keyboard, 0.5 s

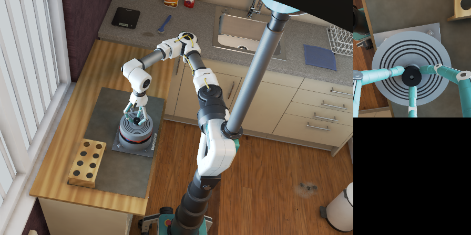R 7 1435 1137, 0 100 0, -69 0 73, 32, tips 0 -23 199, 20 11 200, -19 12 200. Base. Camera 1610, 11 77 63, 99 -14 0

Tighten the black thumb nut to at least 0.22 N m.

> e59 x19 thumb 0 12 -3 index -13 -9 -5 middle 15 -10 -6
